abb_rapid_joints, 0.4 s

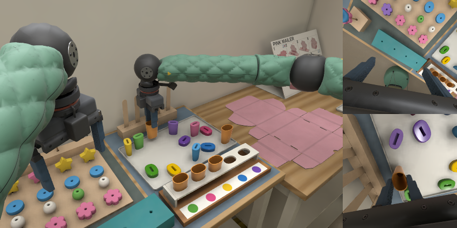R joints 79 34 -77 67 -102 92 -33, 988 -277 87, 0 0 -100, -91 41 0, 31. L joints 93 34 -83 90 92 -99 56, 859 125 273, 0 0 -100, 0 -100 0, 110. Torso joints 691. Camera 519 324 601, 45 -71 -54, -85 -53 -1
T_ROB_R: MoveAbsJ [78.6,33.6,-77.1,67.1,-101.6,91.8,-33.5], vmax, fine, tool0;
T_ROB_R: g_MoveTo 31.1;
T_ROB_L: MoveAbsJ [93.2,34.0,-82.7,89.9,92.1,-98.8,56.2], vmax, fine, tool0;
T_ROB_L: g_MoveTo 110.0;
Set_torso [691.4];

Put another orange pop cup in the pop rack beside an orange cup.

T_ROB_R: MoveAbsJ [79.0,40.5,-75.8,81.8,-99.8,95.1,-25.9], vmax, fine, tool0;
T_ROB_R: g_MoveTo 26.4;
